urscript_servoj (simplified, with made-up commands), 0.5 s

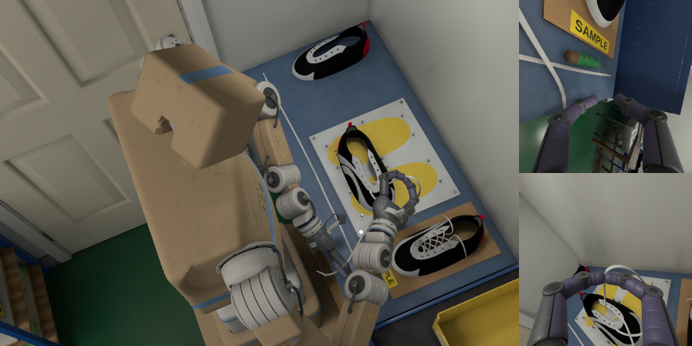R joints 13 36 -46 116 -4 -18 159, 440 -72 255, 70 69 -18, 50 -66 -56, 0, tips 0 -8 130, 0 5 131. L joints 38 -1 -113 76 13 -23 -131, 237 -185 51, 26 -81 -53, 16 -50 85, 23, tips 0 20 146, 0 -19 146. Torso joints 620. Base. Camera 51 -580 1660, 5 43 -90, 92 -37 -12
right: servoj([0.2249, 0.6293, -0.7996, 2.0165, -0.0630, -0.3083, 2.7812])
right: rq_move(255)
right: set_thumb([0.000, -0.008, 0.130])
right: set_index([0.000, 0.005, 0.131])
left: servoj([0.6560, -0.0247, -1.9682, 1.3240, 0.2193, -0.3989, -2.2829])
left: rq_move(208)
left: set_thumb([0.000, 0.020, 0.146])
left: set_index([0.000, -0.019, 0.146])
set_torso([0.620])
set_base([0.000, 0.000, 0.0000])

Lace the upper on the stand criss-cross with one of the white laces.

right: servoj([0.2252, 0.6298, -0.7993, 2.0173, -0.0636, -0.3092, 2.7825])
right: set_thumb([0.000, -0.002, 0.127])
right: set_index([0.000, -0.004, 0.126])
left: servoj([0.8435, 0.2676, -1.8877, 1.8362, 0.0181, -0.5682, -2.0866])
left: rq_move(211)
set_base([0.000, 0.000, -0.0001])
